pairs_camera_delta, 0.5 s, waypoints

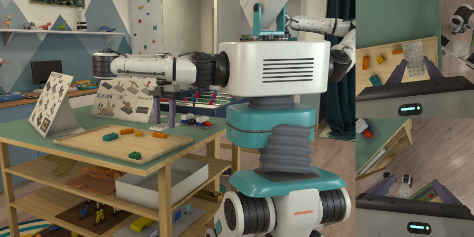R 458 -169 1478, 2 98 22, 98 -6 18, 128. L -53 23 1370, 1 98 20, 82 11 -57, 63. Base. Camera 394, -2 -98 -22

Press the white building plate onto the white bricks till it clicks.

R: position x=+0 y=+0 z=+0 rotation rx=-0.1 ry=+0.0 rz=+0.1 | L: position x=+54 y=-32 z=+114 rotation rx=-0.1 ry=-35.4 rz=-7.5 grip=-11 | base forward=+0 left=+0 turn_left=+0.0
